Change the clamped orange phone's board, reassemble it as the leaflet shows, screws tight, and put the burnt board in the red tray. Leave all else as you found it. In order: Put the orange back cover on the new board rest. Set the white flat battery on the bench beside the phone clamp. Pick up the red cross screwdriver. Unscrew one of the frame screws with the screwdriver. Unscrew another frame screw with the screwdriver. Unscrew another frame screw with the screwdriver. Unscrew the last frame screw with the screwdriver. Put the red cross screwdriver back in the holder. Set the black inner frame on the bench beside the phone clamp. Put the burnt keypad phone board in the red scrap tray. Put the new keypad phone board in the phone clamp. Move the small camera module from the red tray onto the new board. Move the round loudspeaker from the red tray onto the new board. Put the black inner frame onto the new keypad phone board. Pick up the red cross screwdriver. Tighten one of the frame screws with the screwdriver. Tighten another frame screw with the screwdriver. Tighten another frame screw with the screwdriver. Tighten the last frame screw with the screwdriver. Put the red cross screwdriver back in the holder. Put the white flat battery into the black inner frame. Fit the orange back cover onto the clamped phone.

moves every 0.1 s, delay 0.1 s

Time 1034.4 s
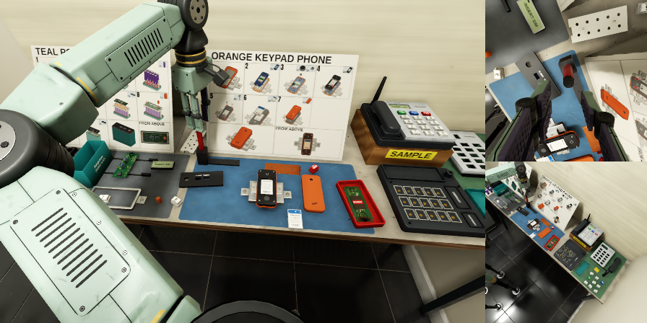C545 R470588382500600499547501588036e430549304 E504545

R495522503501500500500
R499521501
R500516500
R500510500
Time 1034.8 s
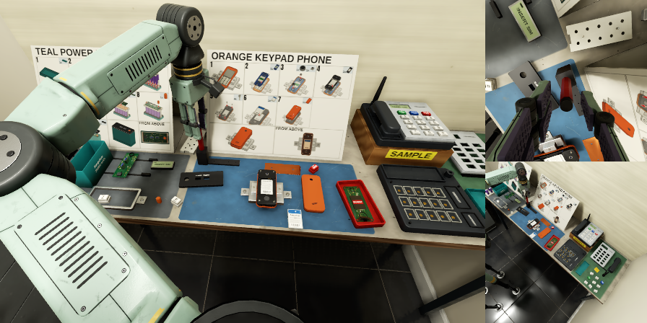C545 R468597383500600500547500588036e428553304 E504545

R500506500
hold
hold
hold
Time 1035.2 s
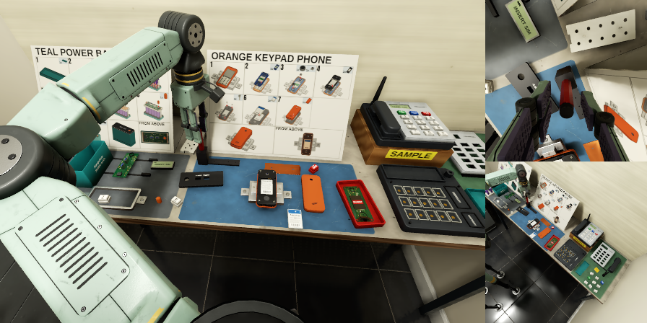C545 R468599383500600500547500588036e427554304 E504545

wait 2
R501502500
R501504500
R501504500
R500503500
R500502500
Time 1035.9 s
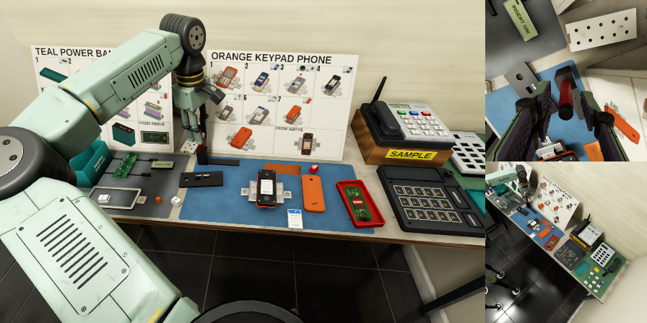C545 R468600383500600500547500588036e427555304 E504545

hold
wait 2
R500500500500500500464
hold
hold
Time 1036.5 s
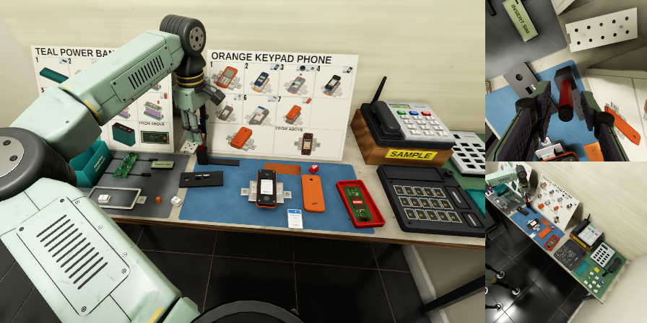C545 R468600383500600500547500588036e427555304 E504545

hold
hold
hold
hold
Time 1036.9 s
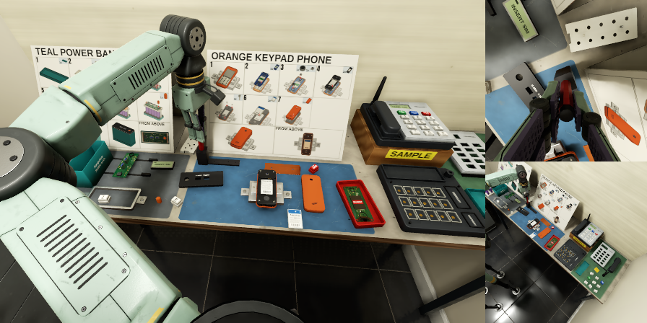C545 R468600383500600500547500588014e427555304 E504545

hold
hold
hold
R500500500500500500510
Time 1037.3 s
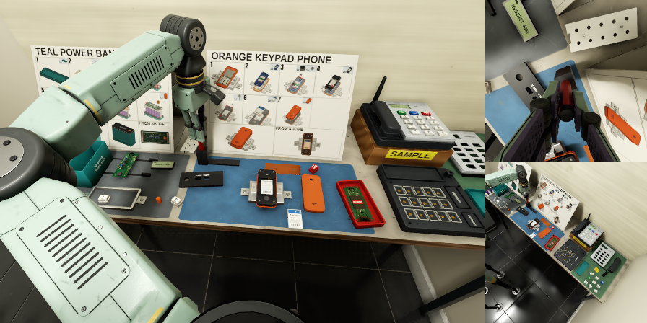C545 R468600383500600500547500588014e427555304 E504545

R500500500500500500508
hold
hold
hold
